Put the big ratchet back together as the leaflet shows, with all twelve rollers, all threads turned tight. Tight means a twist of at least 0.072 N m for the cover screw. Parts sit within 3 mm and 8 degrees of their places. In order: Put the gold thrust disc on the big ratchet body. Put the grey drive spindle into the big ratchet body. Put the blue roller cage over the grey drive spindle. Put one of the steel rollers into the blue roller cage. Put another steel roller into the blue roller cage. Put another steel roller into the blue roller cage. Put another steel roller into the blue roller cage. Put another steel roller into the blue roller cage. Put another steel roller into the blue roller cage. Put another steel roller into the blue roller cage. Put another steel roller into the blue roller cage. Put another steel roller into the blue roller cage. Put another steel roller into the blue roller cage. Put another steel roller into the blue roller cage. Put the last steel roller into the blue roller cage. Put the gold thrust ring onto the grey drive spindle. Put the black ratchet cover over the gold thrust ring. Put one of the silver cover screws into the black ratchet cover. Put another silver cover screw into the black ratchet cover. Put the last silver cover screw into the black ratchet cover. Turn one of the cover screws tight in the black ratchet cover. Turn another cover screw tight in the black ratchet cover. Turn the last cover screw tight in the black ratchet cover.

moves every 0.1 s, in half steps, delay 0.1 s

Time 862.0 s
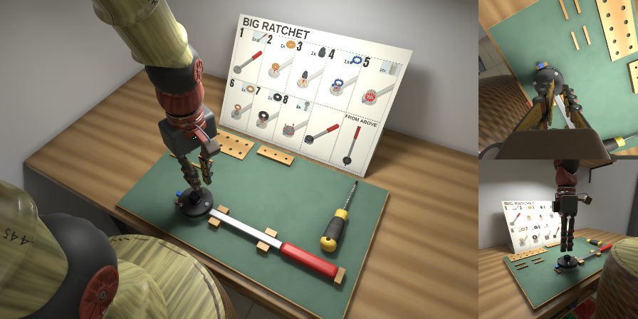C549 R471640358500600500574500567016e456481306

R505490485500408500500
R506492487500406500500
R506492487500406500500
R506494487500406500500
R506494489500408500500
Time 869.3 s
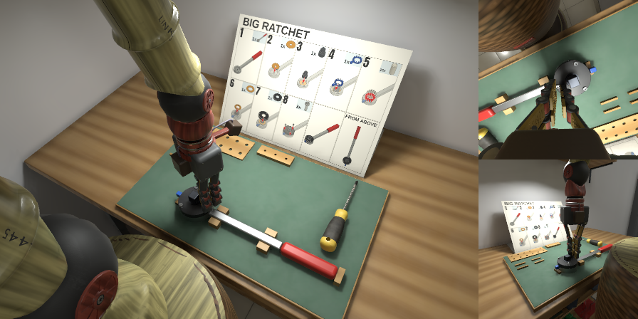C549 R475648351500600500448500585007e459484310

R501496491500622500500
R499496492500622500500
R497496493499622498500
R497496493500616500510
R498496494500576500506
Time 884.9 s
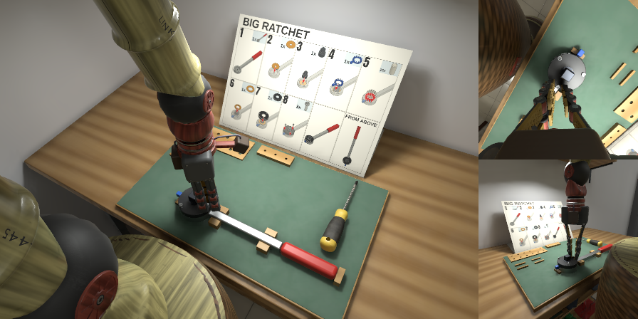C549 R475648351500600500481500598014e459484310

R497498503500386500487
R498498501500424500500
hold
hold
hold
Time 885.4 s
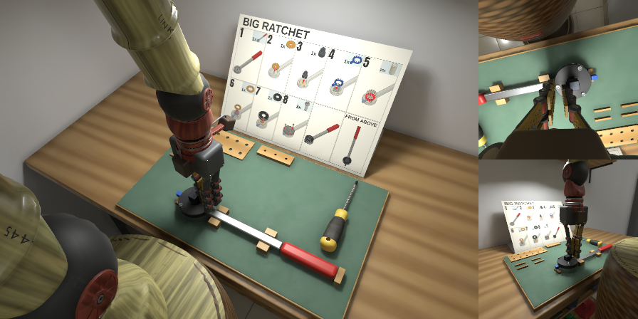C549 R474648352500600500424500565013e459484311

hold
hold
hold
hold
hold
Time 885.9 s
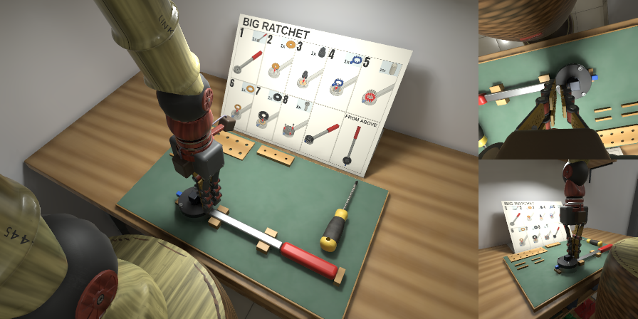C549 R474648351500600500425500566008e459484311

R501496497502508499500
R503496497502546499500
R504496494500590500500
R503496492500616500500
R503496492500622500500
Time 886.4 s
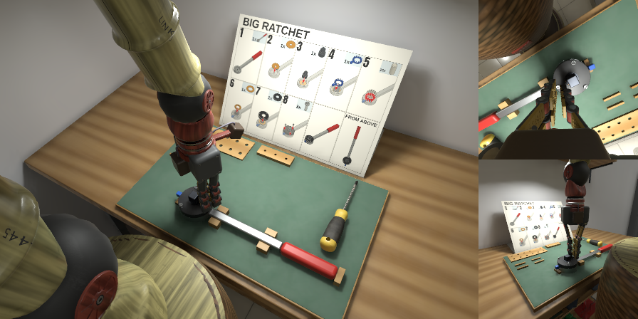C549 R475648351500600500457500590008e459484311

R501496491500624500500
R501496491499624498500
R499496492499622498500
R499496492500614500510
R500496494500576500506
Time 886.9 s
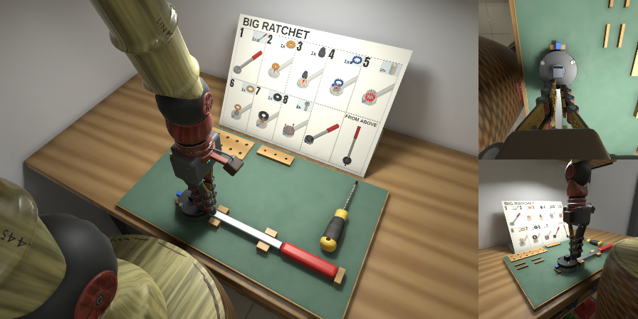C549 R475648349500600500558500582008e459484310

hold
hold
hold
hold
R499498498500492500500
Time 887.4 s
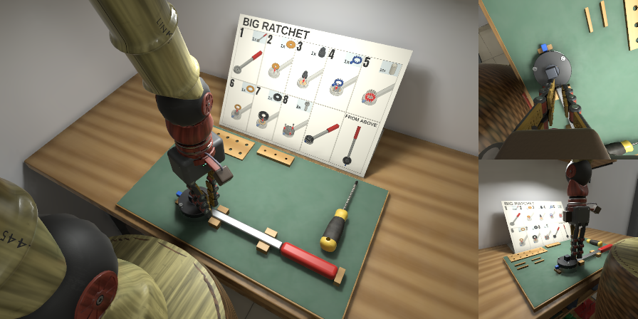C549 R475648349500600500575500566014e459484309

R500498500500454500500
R503498501501410502500
R503498503501382502500
R503498503500378500500
R501498504500376500500
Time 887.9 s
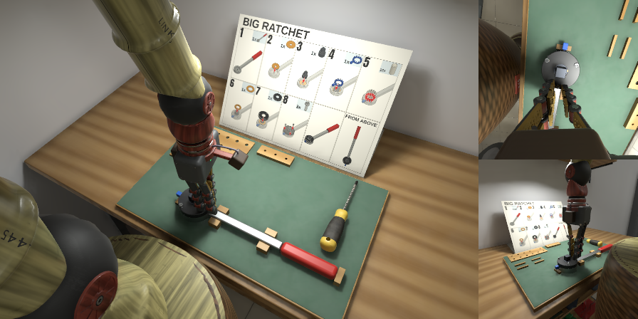C549 R475648350500600500523500597014e459484310

R499498503500376500500
R497498503501378502500
R496498501501386502500
R498498501500424500500
hold
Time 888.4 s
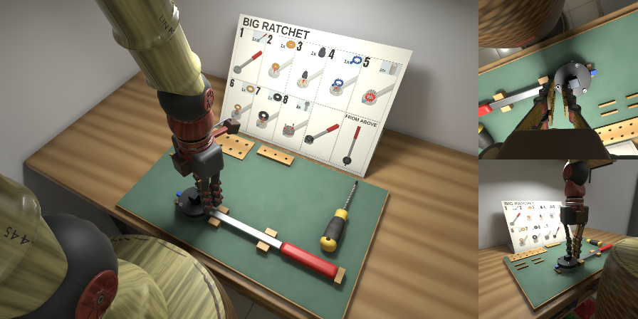C549 R475648351500600500429500570014e459484311

hold
hold
R501498497501500502486
hold
hold
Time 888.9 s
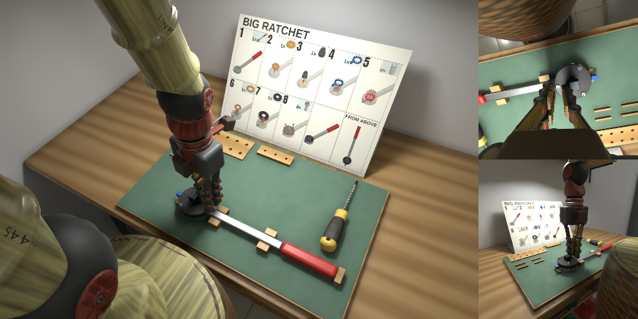C549 R474648351500600500424500566014e459484311

hold
hold
hold
hold
hold
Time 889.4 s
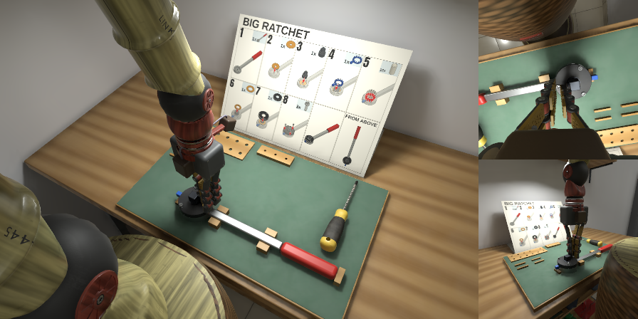C549 R474648351500600500425500566008e459484311

R501498497500526500500
R502498495500570500500
R503498492501606497500
R503496492499620498500
R501496491499622498500
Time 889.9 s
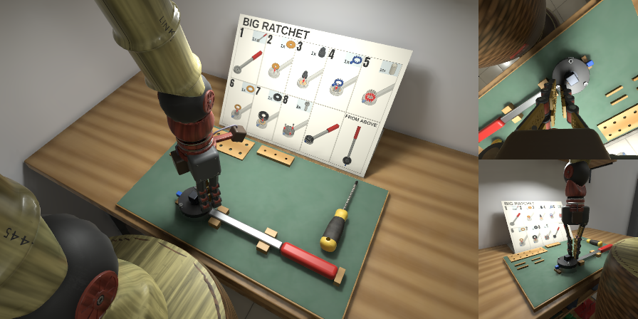C549 R475648351500600500466500594008e459484311

R501496491500624500500
R499496492500624500500
R499496492500624500500
R499496492500596500510
R500496496500552500506
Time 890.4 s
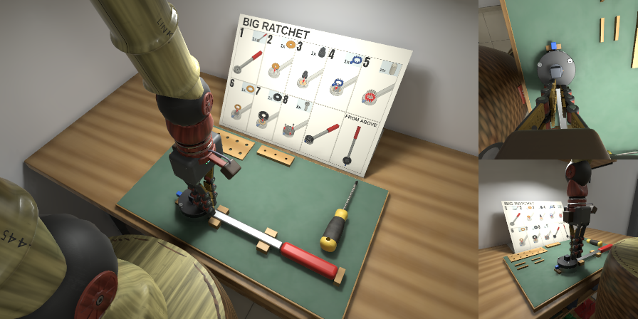C549 R475648349500600500566500575008e459484310

hold
R501496497
hold
hold
hold
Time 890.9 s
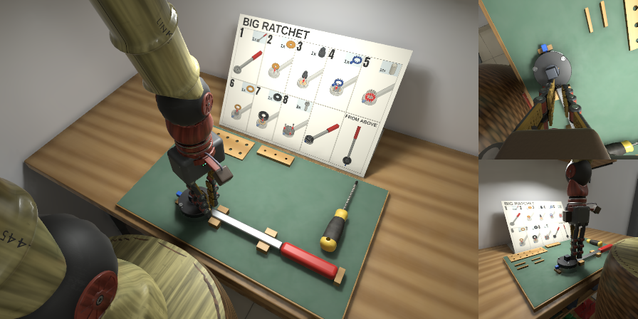C549 R475648349500600500575500566014e459484309

hold
R501498497500474500500
R503498501500430500500
R503498503501394502500
R503498503501380502500
R501498504500376500500
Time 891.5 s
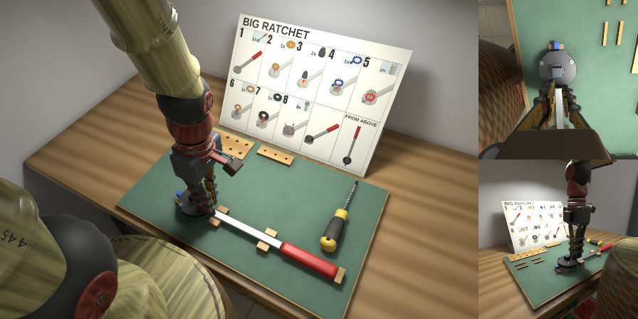C549 R475648350500600500543500590014e459484310

R500498504500376500500
R497498503500376500500
R496498501501378502500
R498498501501404502486
R499498498501448502500
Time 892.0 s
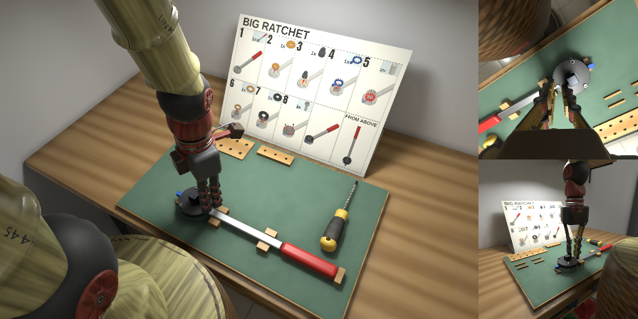C549 R475648351500600500441500581014e459484311

hold
hold
hold
hold
hold
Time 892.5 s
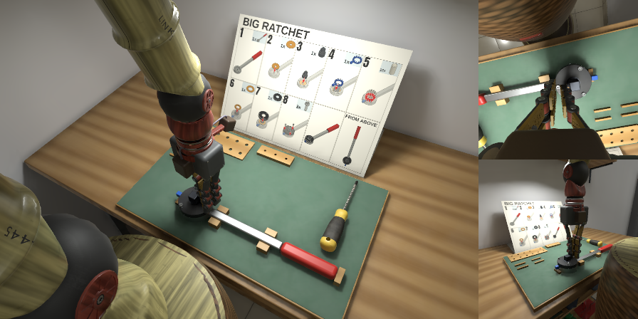C549 R474648351500600500425500566008e459484311

hold
hold
hold
R501498497500526500500
R503498497499570498500
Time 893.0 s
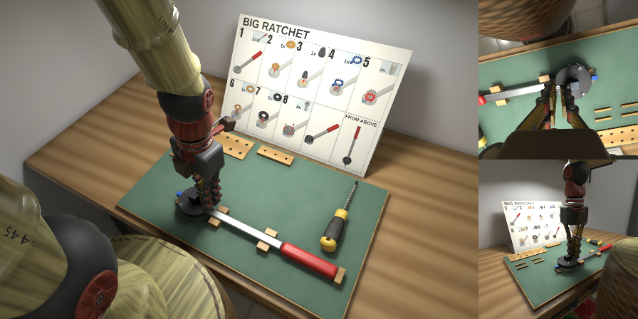C549 R474648351500600500425500566008e459484311

R504498494499606498500
R503498492499620498500
R503496492500622500500
R501496491499622498500
R501496491499624498500
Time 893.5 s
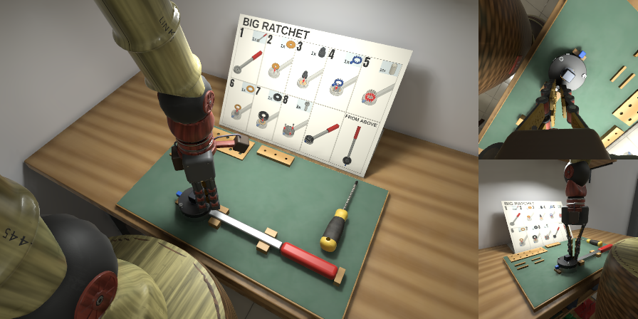C549 R475648350500600500498500600008e459484311

R499496492499624498500
R499496492500598500510
R500496494500552500506
hold
hold
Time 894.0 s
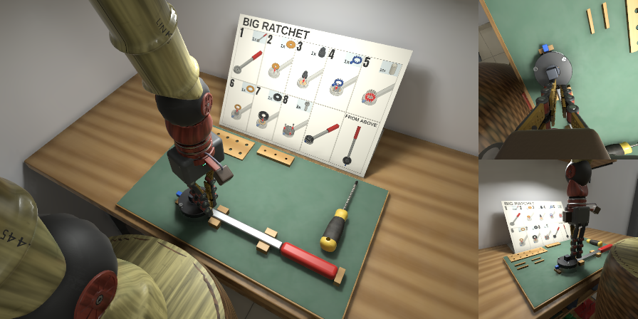C549 R474648349500600500575500567008e459484310

hold
R501498497
hold
hold
R501498497500474500500
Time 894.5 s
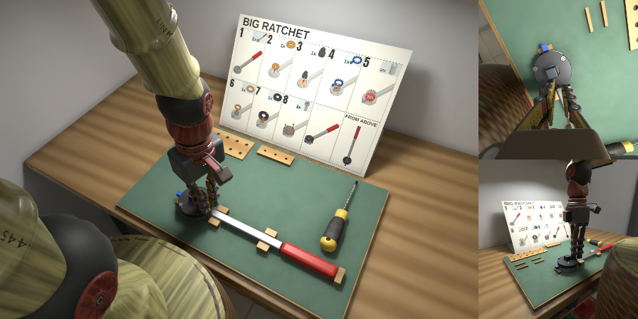C549 R475648349500600500575500566014e459484310

R502498499500430500500
R503498503501394502500
R502498506501378502500
R501498504501376502500
R499498503500376500500
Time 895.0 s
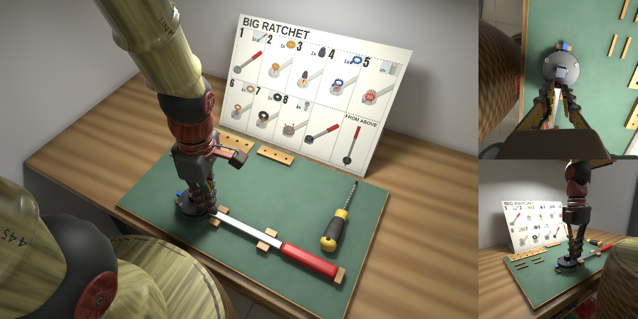C549 R475648350500600500523500597014e459484310

R499498503500378500500
R497500503501378502500
R496500501501402502486
R497500499500448500500
R499500496502484499500
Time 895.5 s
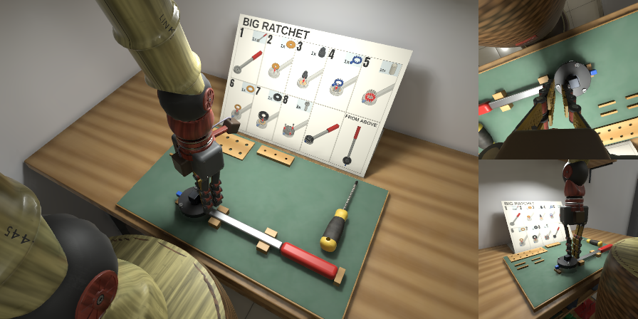C549 R475648352500600500429500571014e459484311

hold
hold
R501498497
hold
hold
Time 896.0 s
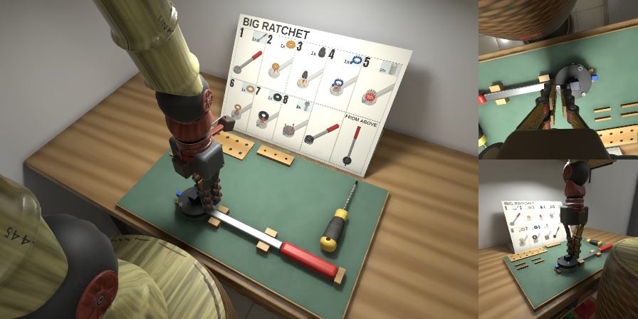C549 R474648351500600500424500565008e459484311

R501498497500526500500
R502498495500572500500
R503498492500608500500
R503498492500622500500
R501496491500622500500
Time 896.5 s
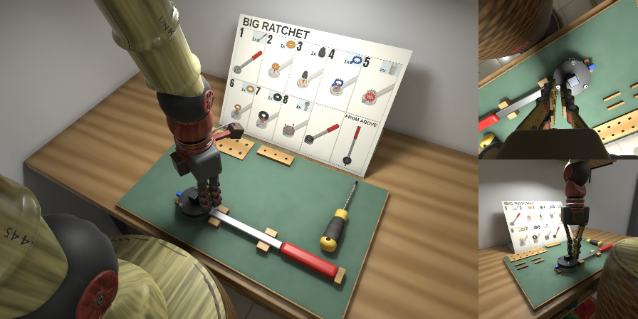C549 R475648351500600500457500590008e459484311

R501496491500622500500
R499496492500622500500
R499496492498624501500
R498496494498598501510
R500496496500552500506
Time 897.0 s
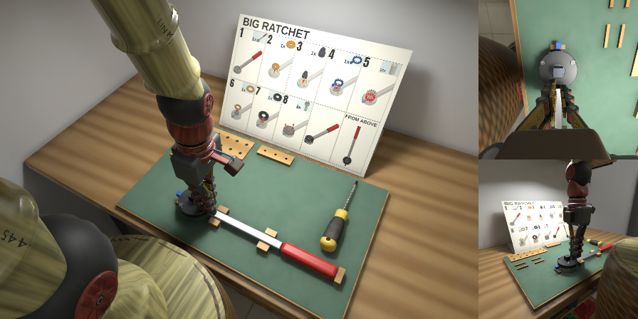C549 R475648349500600500558500582008e459484310

R501496497500516500500
R501496497
hold
hold
hold
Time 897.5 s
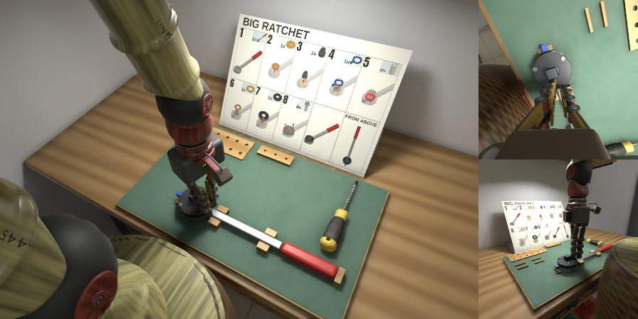C549 R475648349500600500575500566013e459484309

hold
R502498499500474500500
R503498501500430500500
R503498503500392500500
R501498504500378500500
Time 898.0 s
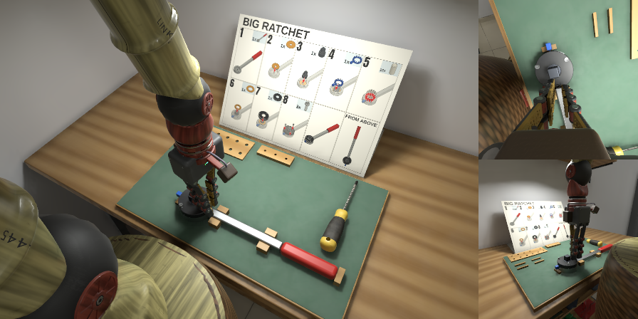C549 R475648349500600500560500580014e459484310

R501500504500378500500
R499500503501378502500
R498500501501376502500
R496500501500376500500
R496500501500402500500
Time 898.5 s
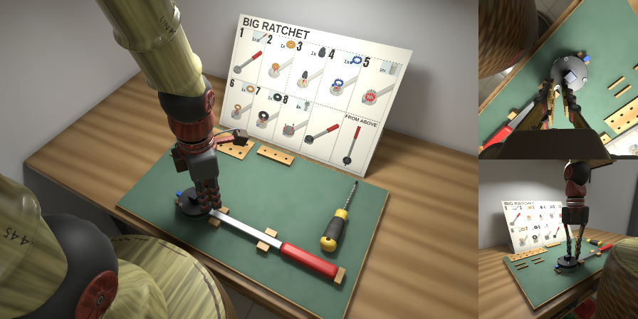C549 R475648351500600500460500592014e459484311

R497500499500448500500
hold
hold
R500500496498502501486
hold
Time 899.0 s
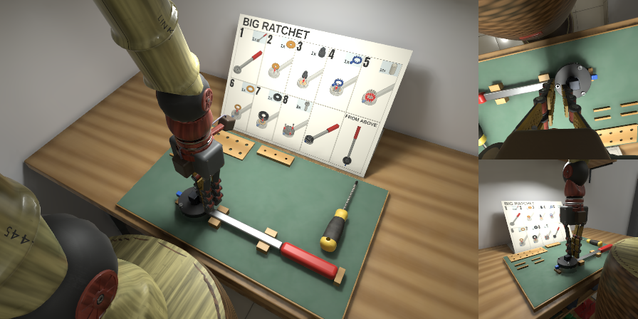C549 R475648352500600500424500565014e459484311

hold
hold
hold
R500500496500500500500
hold
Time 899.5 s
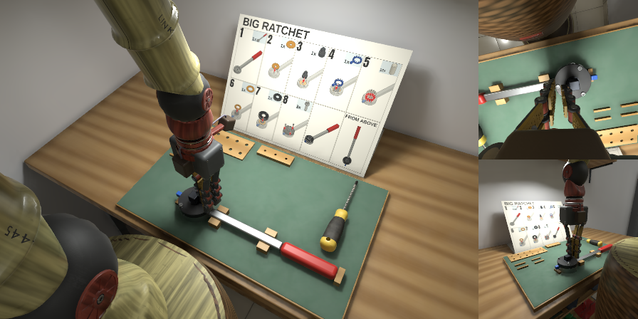C549 R474648351500600500424500565009e459484311

hold
hold
hold
R501498497500510500500
R502498495500550500500
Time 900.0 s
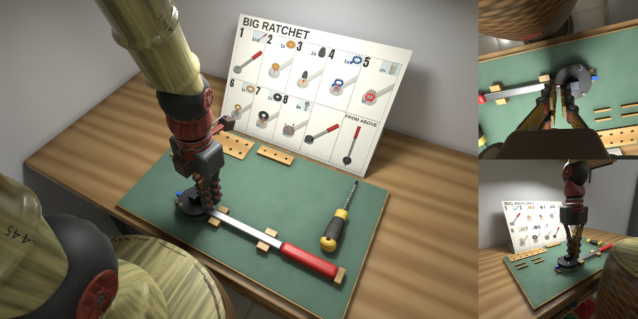C549 R474648351500600500424500565007e459484311

R503498492502592499500
R503498492502618499500
R503498490500622500500
R501498491498622501500
R501498491498622501500
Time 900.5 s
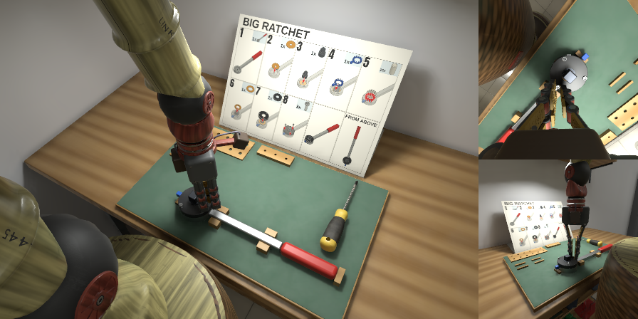C549 R475648350500600501487499599007e459484310

R498498490500622500500
R499498492499616498510
R500498494498576501507
R500498496498532501500
hold
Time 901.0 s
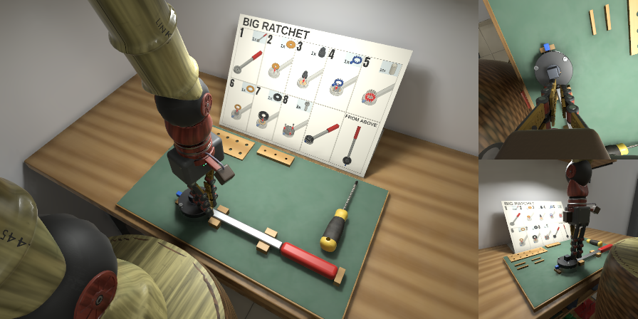C549 R475648349500600500573500568007e459484310

hold
hold
R501498497500492500500
R502500499500452500500
R503500503500408500500
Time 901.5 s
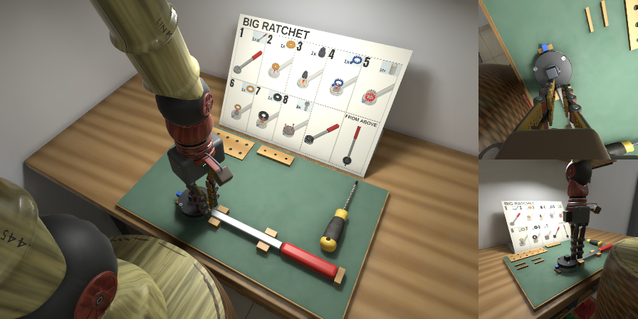C549 R475648349500600500574500567014e459484310

R502500506501382502500
R502500506501376502500
R500500504500376500500
R497500503500376500500
R494500502500376500500
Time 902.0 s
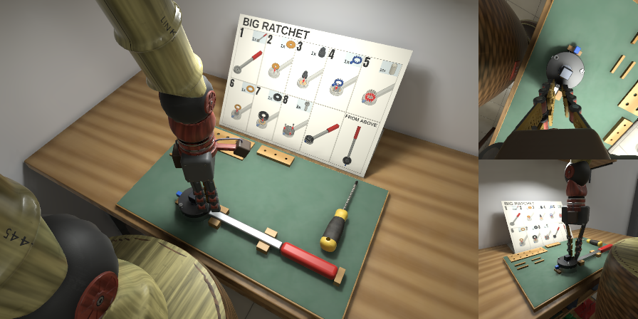C549 R475648351500600500491500600014e460484311

R496500500501384502486
R497500499501424502500
hold
hold
R500500496500500500500
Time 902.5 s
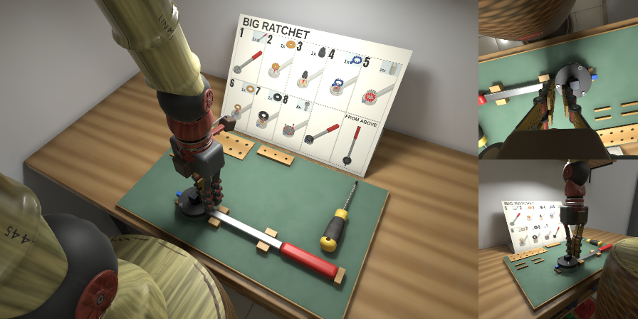C549 R475648352500600500424500566013e459484311

hold
hold
hold
R501498497500510500500
R502498495500548500500
